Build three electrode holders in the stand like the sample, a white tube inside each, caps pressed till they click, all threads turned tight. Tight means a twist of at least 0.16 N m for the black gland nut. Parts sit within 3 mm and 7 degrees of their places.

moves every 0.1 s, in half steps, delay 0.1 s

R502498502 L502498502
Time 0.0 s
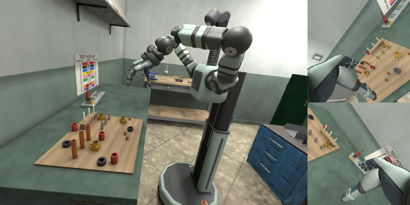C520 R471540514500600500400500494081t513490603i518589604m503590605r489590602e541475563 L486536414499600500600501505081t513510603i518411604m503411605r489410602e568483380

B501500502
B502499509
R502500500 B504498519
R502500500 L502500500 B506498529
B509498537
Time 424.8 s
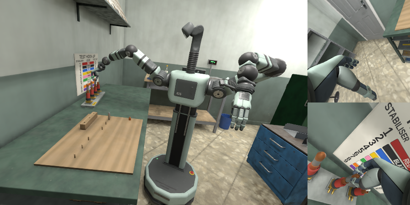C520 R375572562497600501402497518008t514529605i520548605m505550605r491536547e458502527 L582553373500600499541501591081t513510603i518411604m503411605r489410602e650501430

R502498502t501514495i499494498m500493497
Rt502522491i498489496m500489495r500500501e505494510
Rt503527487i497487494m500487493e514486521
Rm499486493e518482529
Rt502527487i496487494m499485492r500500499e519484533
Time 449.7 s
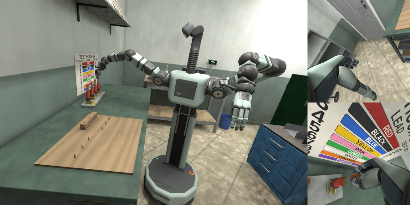C520 R372572588497600503423496564007t513528605i520550606m505547605r492536547e455510537 L582553373500600499541501591081t513510603i518411604m503411605r489410602e650501430

R504502500t501503499i499497499m501500500
Rt500499500i500501500m499500500
Rm499501500
R502498502i500501500
R502494502t500499500m500502500
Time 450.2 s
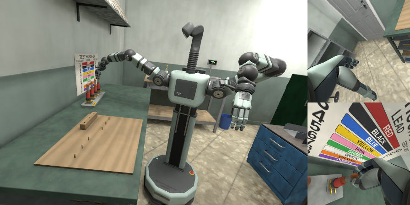C520 R372572588497600503423496564011t513527605i521552606m505548605r492536547e455510537 L582553373500600499541501591081t513510603i518411604m503411605r489410602e650501430

R502488502t500497500i500502500m500504500
R506478502t500493500i500506499m501509500r500499502
R520466504500492500500t500492500i499508499m501511500r500499504e509482491
R541456507500482500500t500490500i499510500m500511501r500499506e515470487
R569456509498470498500t500490500i500510500m500511500e521462486
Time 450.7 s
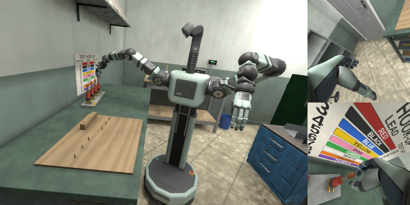C520 R377565589497600502418496557032t512517605i520562605m505561605r492534552e457506535 L582553373500600499541501591081t513510603i518411604m503411605r489410602e650501430

R593460511498458496500t500489500i500510500m500511500r500499504e523464492
R603464512498452496500t500489500i500511500m500511500e526466504
R601468512496454496500t500491500i500509500m500509500r500500502e532466520
R583476511496462496500m500506500
R563482509498470496500
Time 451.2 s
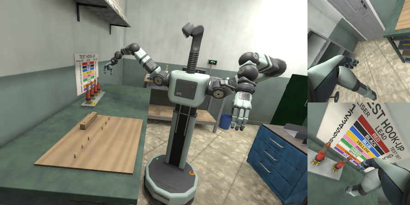C520 R401557591499600499403499523059t512504605i520575605m505575605r492534555e464496537 L583553373500600499541501591081t513510603i518411604m503411605r489410602e650501430

R535490505500484498500
hold
hold
hold
hold
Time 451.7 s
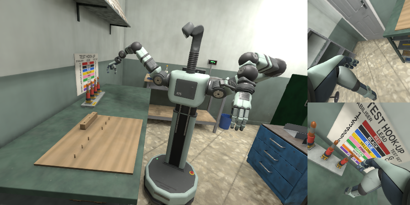C520 R403556591500600500402500518060t512503605i520575605m505575605r492534555e466495539 L582553373500600499541501591081t513510603i518411604m503411605r489410602e650501430

hold
hold
hold
R502500502
hold
hold
